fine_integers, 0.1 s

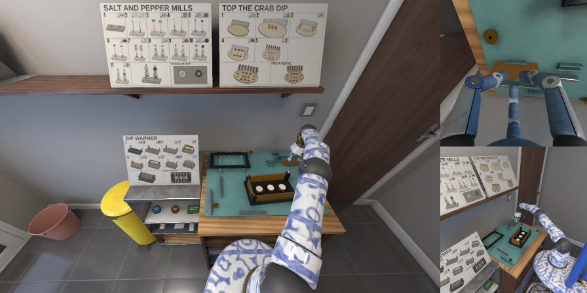R 681 -333 83, 19 -10 -98, 49 87 1, 22, tips 0 -19 147, 17 10 146, -16 10 146. Base. Camera 25 149 755, 76 -1 -65, -2 -100 0
68058,-33256,8284,7460,28315,-703,2242,0,-1922,14651,1679,963,14620,-1636,975,14622,0,0,0

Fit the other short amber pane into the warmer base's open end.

68165,-33408,7457,7334,28351,-686,2310,0,-1938,14629,1687,977,14622,-1716,1013,14633,17,-1,1
